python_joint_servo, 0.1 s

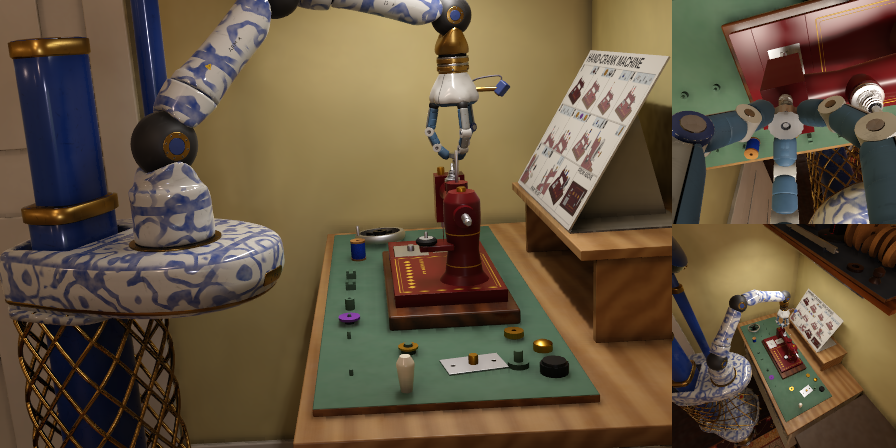R joints -59 38 -30 74 19 73 140, 460 370 249, 0 0 -100, -36 -93 0, 19, tips 0 -16 146, 15 10 146, -15 10 147. Torso joints 519. Base. Camera 888 -1104 482, -41 88 -23, 91 41 -7
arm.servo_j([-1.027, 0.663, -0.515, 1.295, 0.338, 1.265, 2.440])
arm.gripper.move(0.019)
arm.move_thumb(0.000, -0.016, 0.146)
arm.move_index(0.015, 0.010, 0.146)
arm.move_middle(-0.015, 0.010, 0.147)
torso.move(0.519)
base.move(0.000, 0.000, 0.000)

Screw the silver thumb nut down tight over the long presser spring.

arm.servo_j([-1.073, 0.684, -0.602, 1.296, 0.400, 1.283, 2.835])
arm.gripper.move(0.005)
arm.move_thumb(-0.001, -0.005, 0.141)
arm.move_index(-0.002, 0.004, 0.136)
arm.move_middle(0.000, 0.004, 0.140)
